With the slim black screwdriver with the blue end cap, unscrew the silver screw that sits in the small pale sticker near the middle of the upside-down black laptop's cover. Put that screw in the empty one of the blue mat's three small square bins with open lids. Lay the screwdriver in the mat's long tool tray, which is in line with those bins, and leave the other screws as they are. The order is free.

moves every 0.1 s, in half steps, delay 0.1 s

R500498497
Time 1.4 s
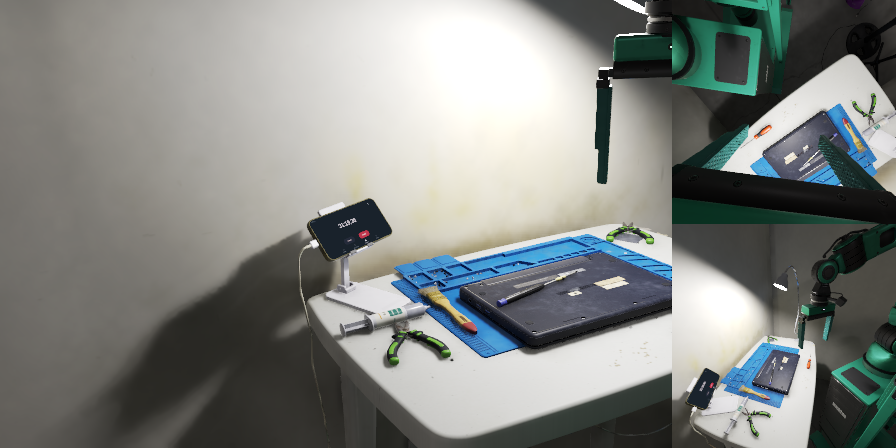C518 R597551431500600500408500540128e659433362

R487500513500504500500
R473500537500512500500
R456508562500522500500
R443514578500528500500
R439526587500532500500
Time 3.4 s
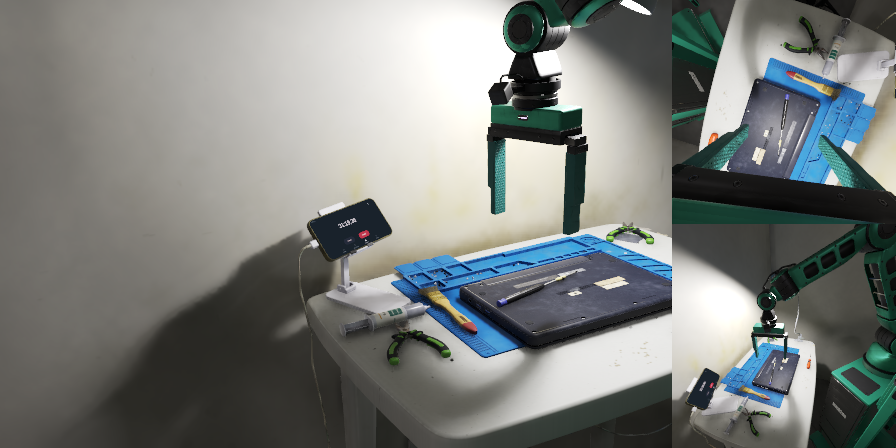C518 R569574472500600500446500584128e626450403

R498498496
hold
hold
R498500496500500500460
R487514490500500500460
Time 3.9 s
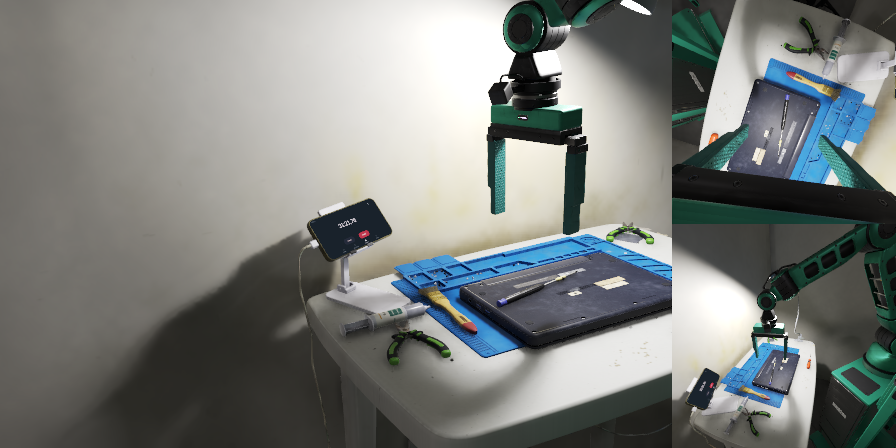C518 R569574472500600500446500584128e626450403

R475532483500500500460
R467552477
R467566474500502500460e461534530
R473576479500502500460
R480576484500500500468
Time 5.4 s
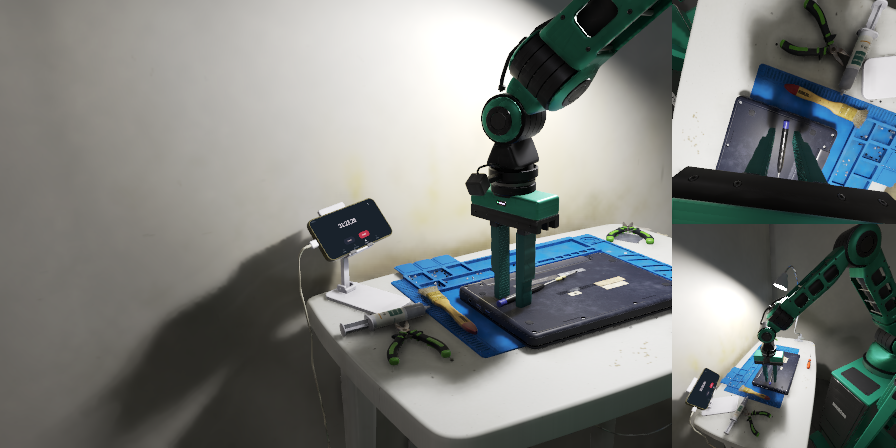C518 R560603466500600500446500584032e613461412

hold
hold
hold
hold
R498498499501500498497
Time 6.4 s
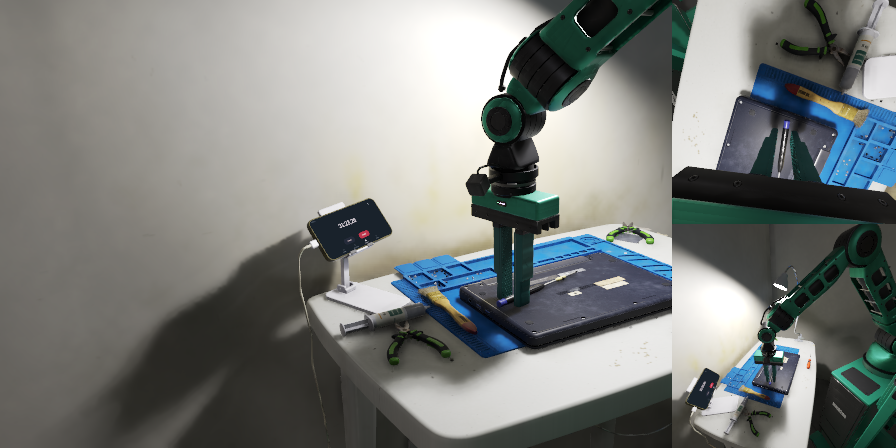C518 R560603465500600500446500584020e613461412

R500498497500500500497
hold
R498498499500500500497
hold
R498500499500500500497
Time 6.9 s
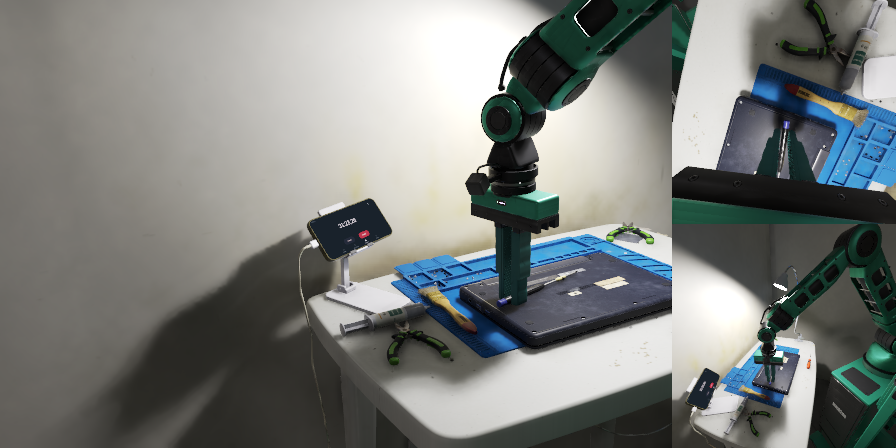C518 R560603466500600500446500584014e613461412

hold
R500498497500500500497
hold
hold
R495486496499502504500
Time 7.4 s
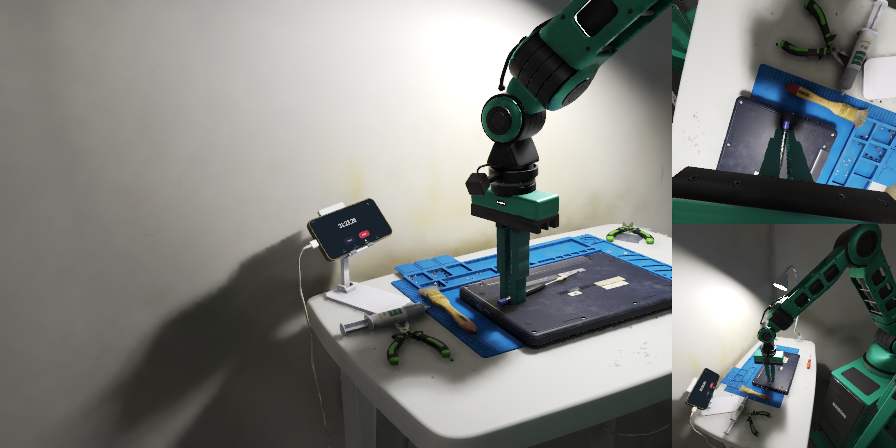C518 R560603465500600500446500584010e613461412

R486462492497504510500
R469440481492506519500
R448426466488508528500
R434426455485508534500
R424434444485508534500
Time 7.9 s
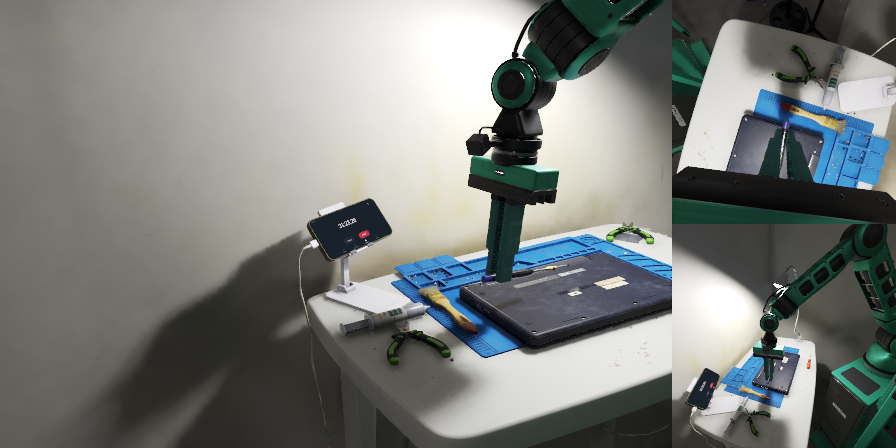C518 R551590460483598494451497587010e622456411

R419444435483510535500
R417454431481510536500e525504523
R423460436480510538500
R431466439479508539500
R450476457478508537500
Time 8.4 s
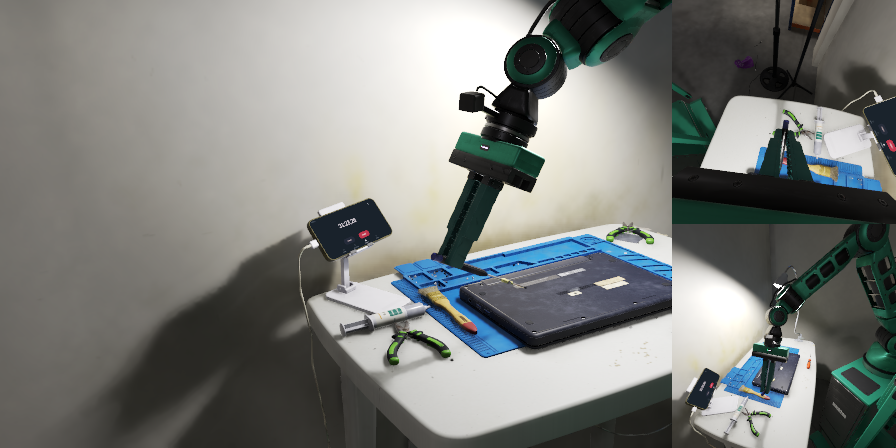C518 R530577444451585482460497592010e631452411

R473486476481506531500
R492496491488504521500
R498504496493502512500
R498506496
R501506498
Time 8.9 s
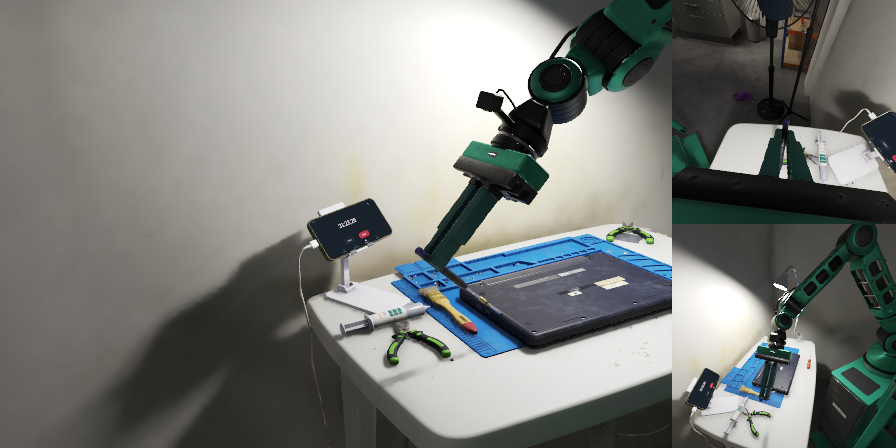C518 R525575439434571475464500593010e635455418

hold
hold
hold
R504512501500502500496
R509522505500502500509
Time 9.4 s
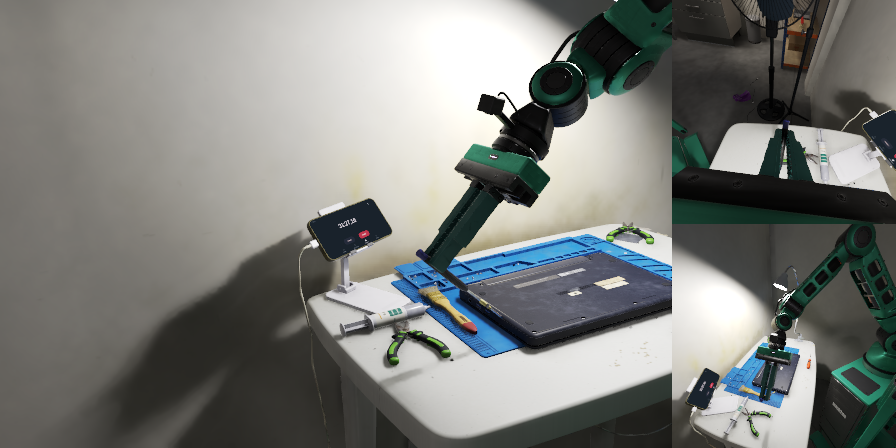C518 R526575439434571475464500593010e635456419

R509520505
R509510502
R512498502503500493500
R517486504508500483500
R527480508511498473500
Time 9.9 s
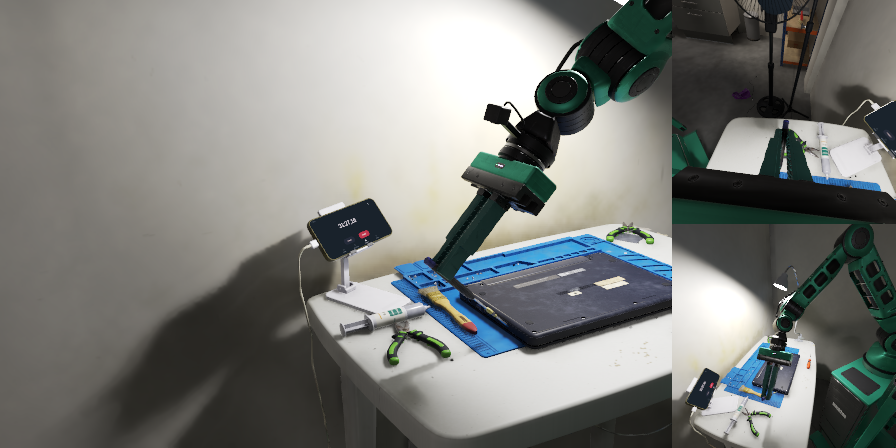C518 R529578440436573476465500594010e635457420

R534476512512500469500
R536474513513500467509
R536476513513500467500
R536480513513500467500
R538484513513500467500
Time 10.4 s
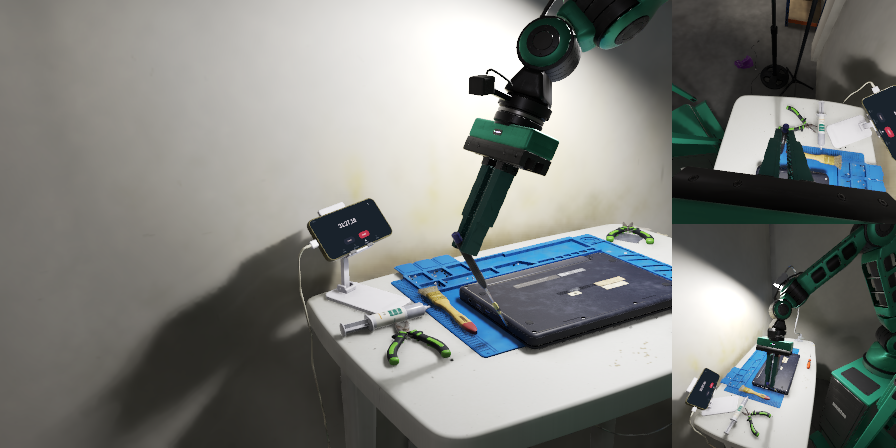C518 R538572444459590485465500594010e635449407

R540486514513500467500
R540490514512500469500
R540492514512500469500
R540494514512500469500
R535496510511500470500
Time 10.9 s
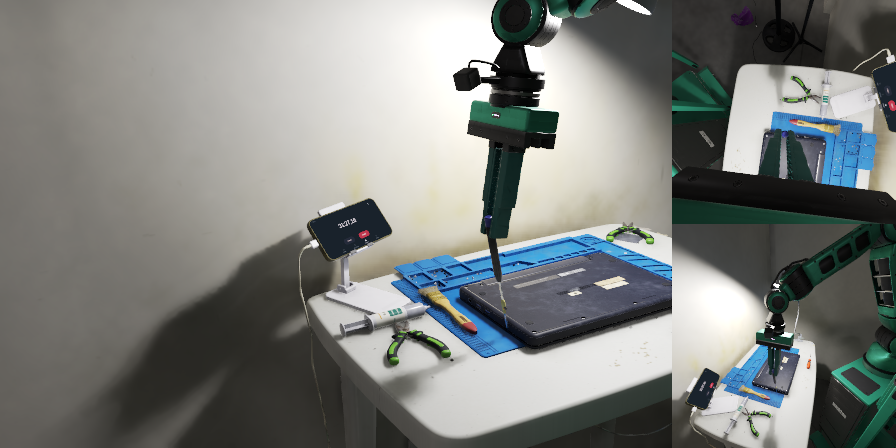C518 R550569449487599495465500594010e630447398

R525500507507500478500
R515512504506500487500
R506524502
R498526499
R498528499
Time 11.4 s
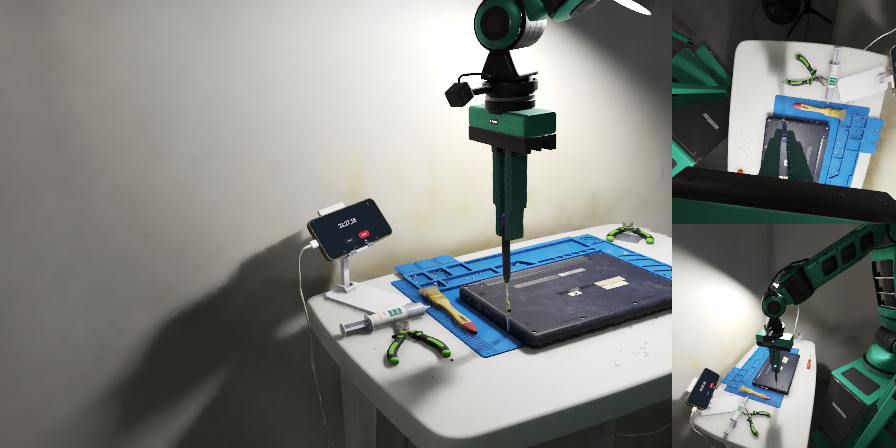C518 R554572450500600500465500594011e624448396

R500524497
R500520497
R498512499
hold
hold
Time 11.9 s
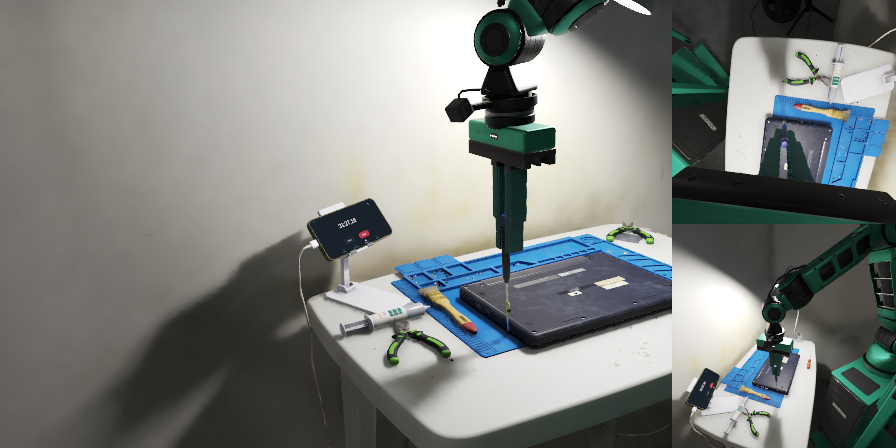C518 R554576450500600500465500594010e623449397

hold
R498502499500500500490
R498498499
R498484499
R498466499
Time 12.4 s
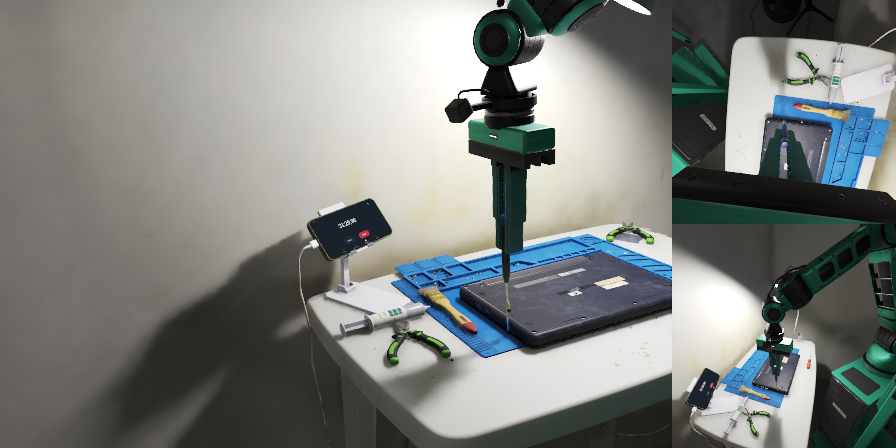C518 R554576450500600500465500594010e623449398

R500456497
R501458498500504500500
R513464506500530500500
R529472515500558500500
R548482526500570500500e531494512
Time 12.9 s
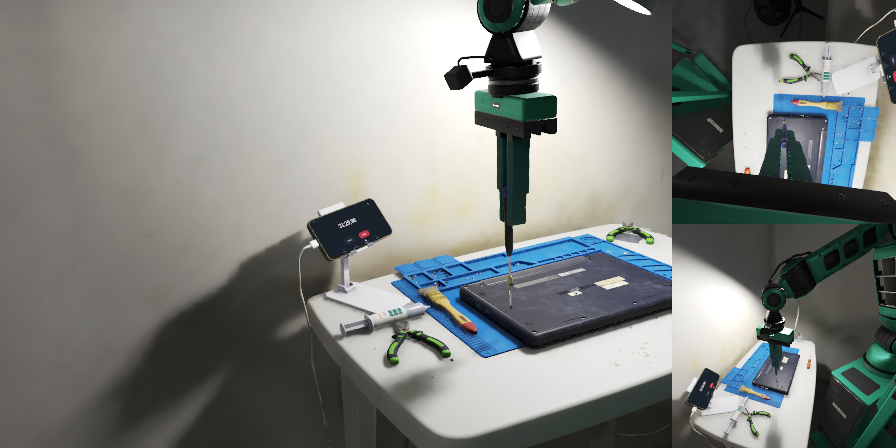C518 R557565451500600500480500598009e627446395

R563488537500568500500
R572494542500566500500
R573502540500562500500
R568508539501562498500
R567514538501562498500
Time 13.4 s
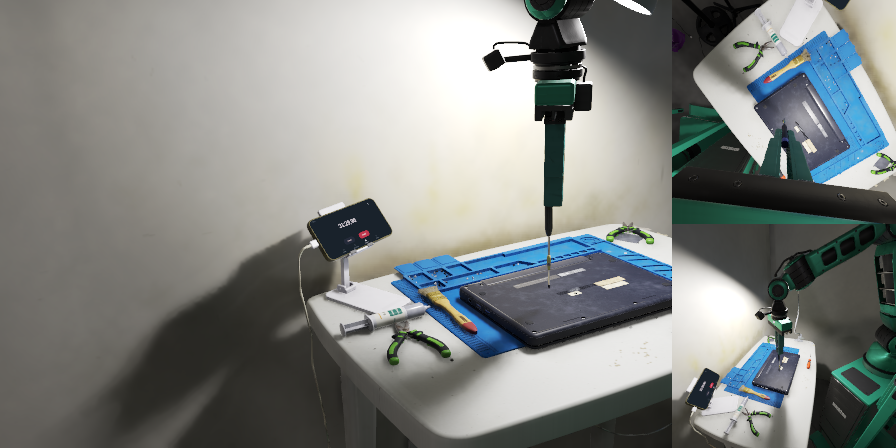C518 R575564462500600500542500591009e636443395

R550516530501548498500
R532516518500528500500
R517514508500512500500
R507510503
hold
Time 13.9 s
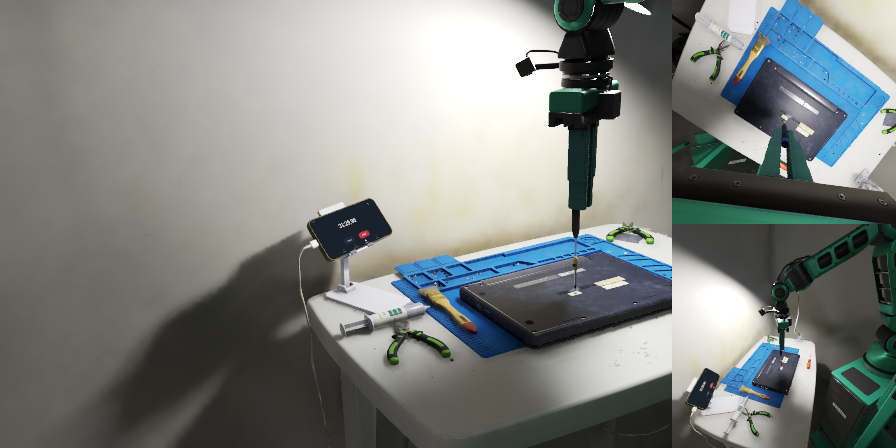C518 R585568468500600500568500573009e641444398

hold
hold
hold
hold
hold
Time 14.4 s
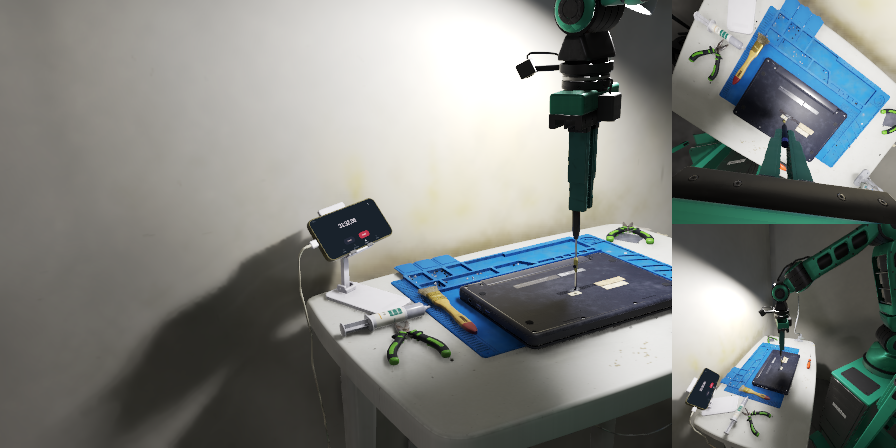C518 R585569468500600500568500573009e641444399

hold
hold
R502504497503500502500
R504510495505500504500
R504510495
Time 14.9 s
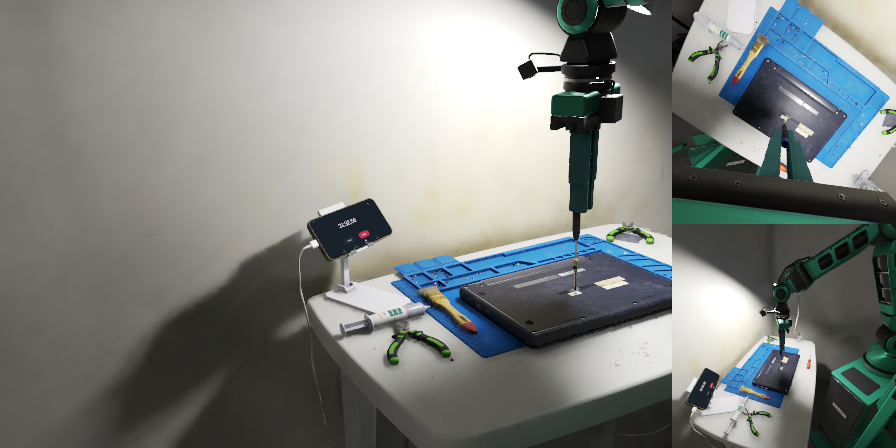C518 R586570468499600501568500573009e641444398

R502508497
R501506498
R500508497
R501512496500498500500
R501514496500496500500
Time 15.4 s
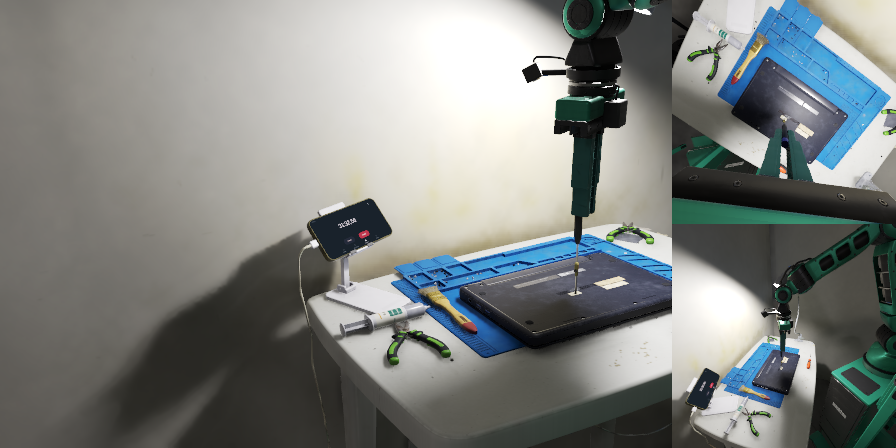C518 R586571468498600502568500573009e642443398

R501518496500492500500
R501520496498490499500
R501522496498490499500
R501522496498490499500
R501522496498490499500
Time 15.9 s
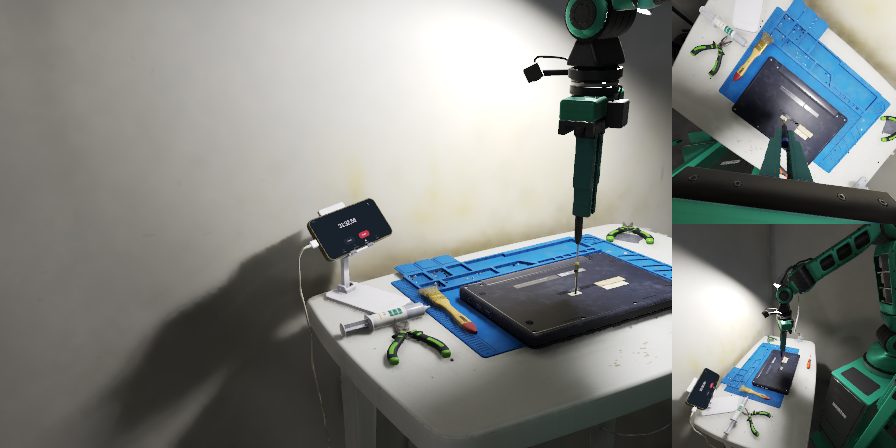C518 R587571468497600503563500578009e642443398

R501522496498490499500
R500522497498490499500
R502522497498490499500
R502522497498490499500
R502522497498490499500
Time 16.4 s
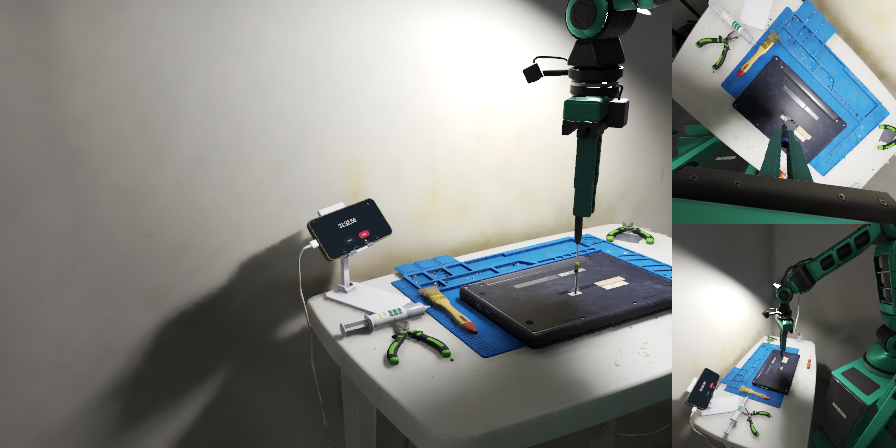C518 R587571468497600503556500583009e642443397

R500522497498488499500
R501522496498488499500
R501522496498488499500
R502522497498490499500
R501522498497490498500
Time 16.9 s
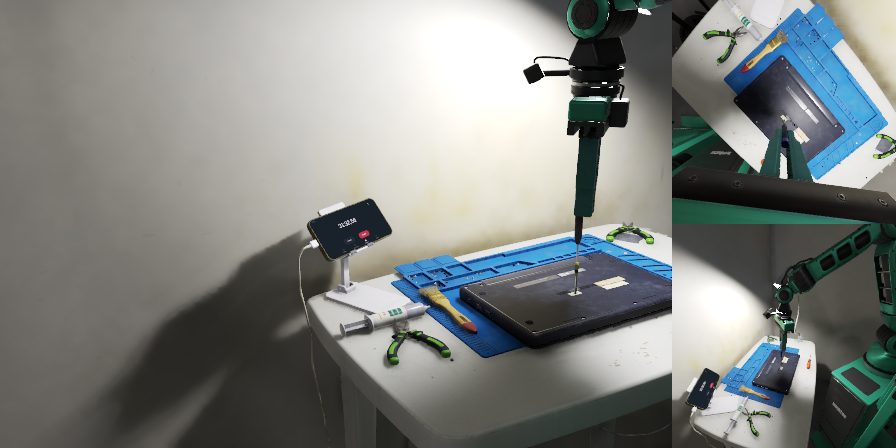C518 R587571468497600503547499588009e642443397

R502522497497488498500
R501522496500488497500
R501522496500488497500
R501522496498488499500
R502522497498490499500
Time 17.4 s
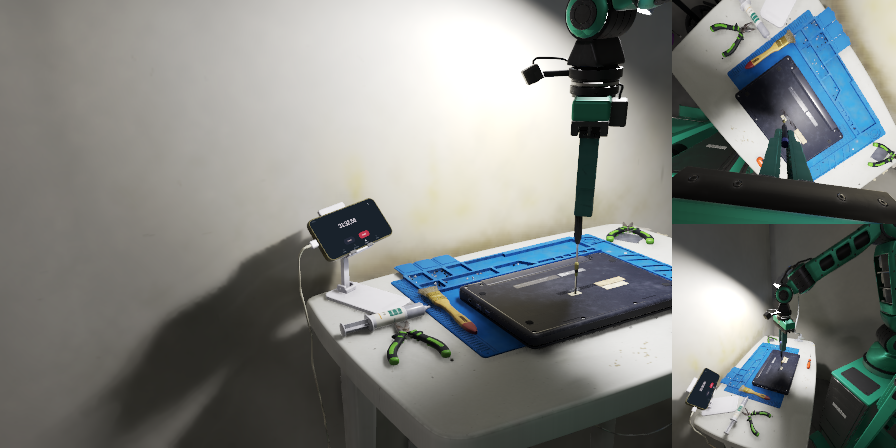C518 R587571468497600502538499592009e642443398

R501522496500488497500
R501522496498488496500
R502522497498488499500
R502522497498488499500
R501522496500488497500
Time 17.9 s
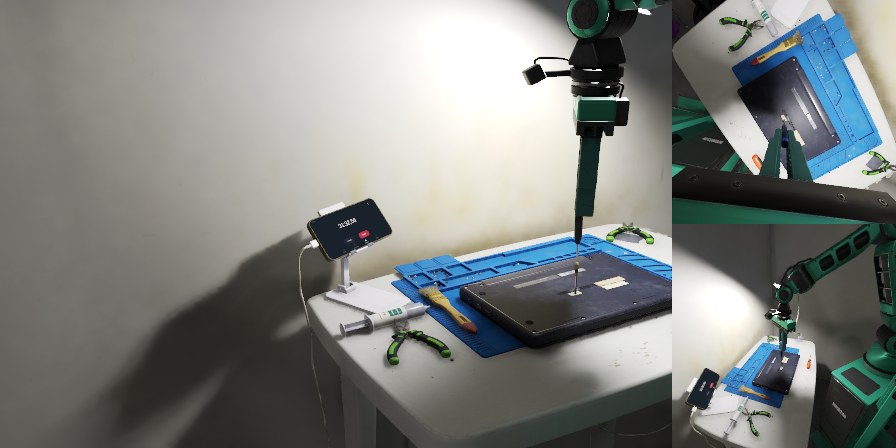C518 R587571468496600502529499596009e642443398

R501522496498488496500
R502522497497488498500
R502522497498488499500
R501522496500488497500
R501522496500488497500
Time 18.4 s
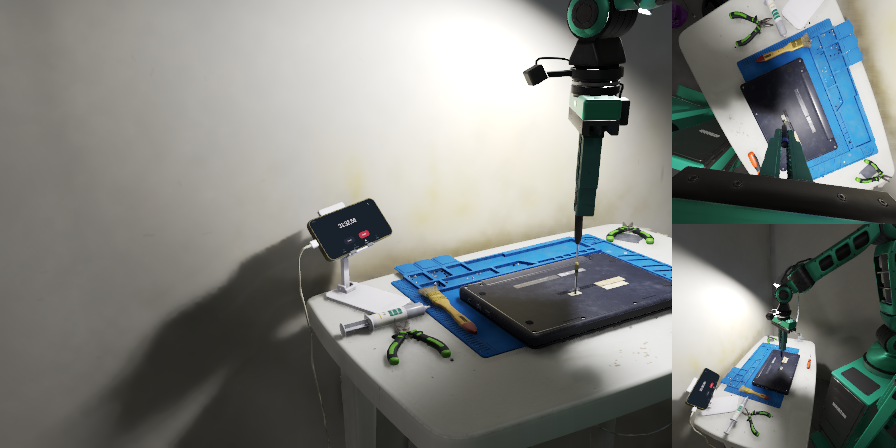C518 R587571468496600502519499598009e642443398

R502522497497488498500e483514528
R502522497497486498500
R501522496500486497500
R501522496500488497500
R502522497500488497500
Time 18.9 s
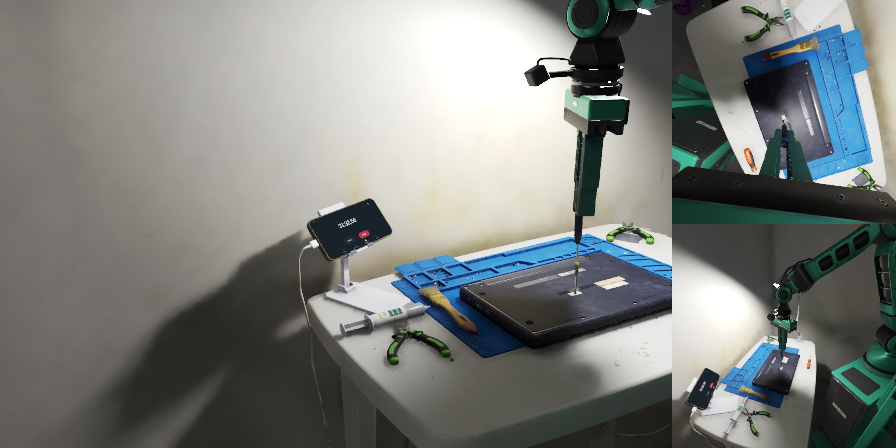C518 R587571469496600501508499600009e641443397

R502522497500486497500
R502520497500486497500
R501520496498488496500
R501520496498488496500
R502522497500486497500
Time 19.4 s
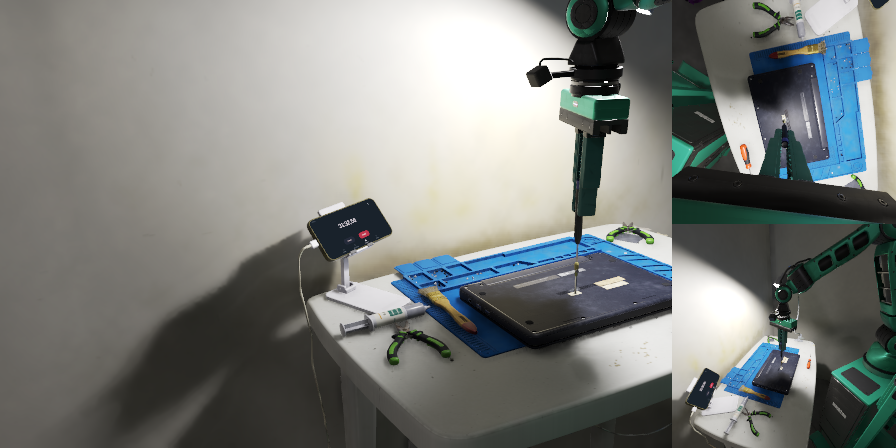C518 R587571469496600501498499600009e640443397

R502522497498486499500
R502520497497486498500
R501520496498486496500
R501520496500486497500
R501520496500486497500
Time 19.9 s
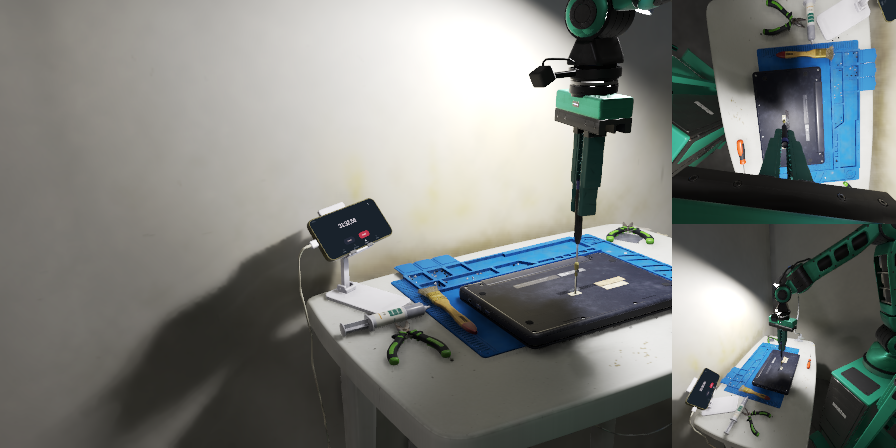C518 R587571469496600500486499599009e640443397

R502520497498486499500
R502520497500486497500
R501520496500486497500
R501520496498486496500
R502520497497486498500
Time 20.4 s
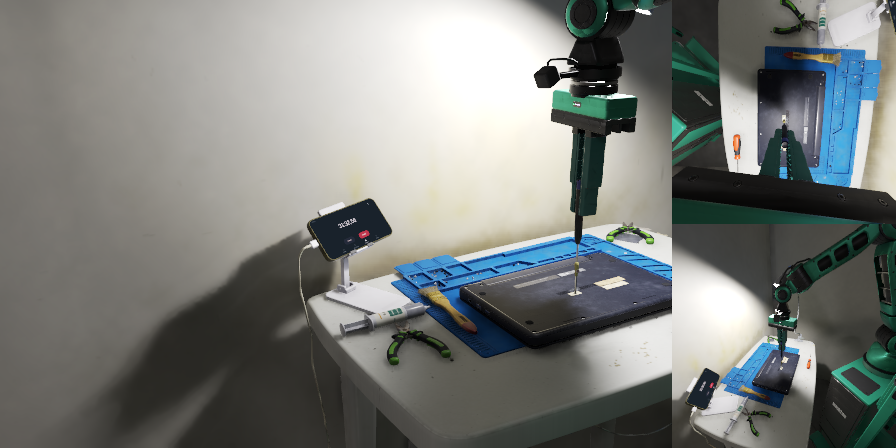C518 R587571469496600500474499597009e640443397

R502520497500486497500
R501520496500486497500
R501520496500486497500
R502520497500486497500
R502520497500486497500
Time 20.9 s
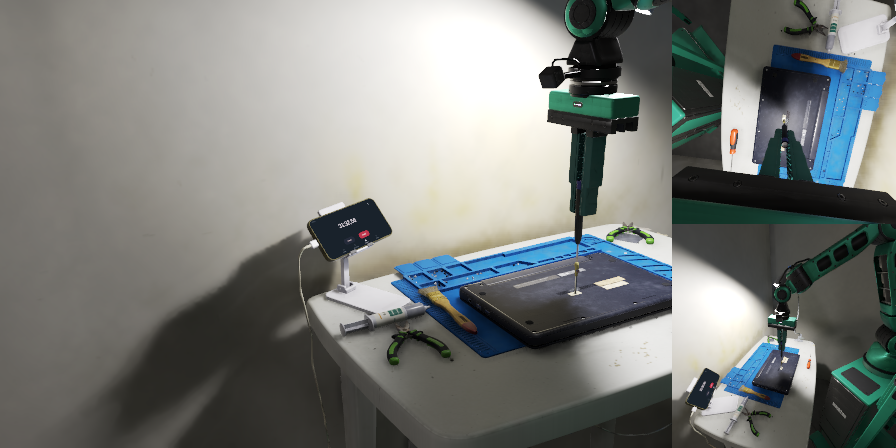C518 R587571469496600500463499593009e639443397

R501520498498486496500
R500520497498484496500
R501520496500484497500
R501520496500484497500
R501520496498484499500
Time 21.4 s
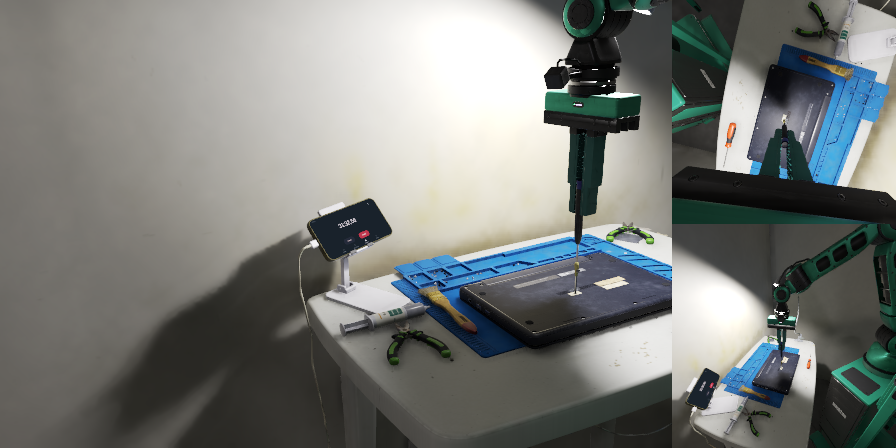C518 R587571469497600499451499587010e639444398

R501520496498486499500
R501520496500486497500
R500520497500484497500
R501520496500484497500
hold
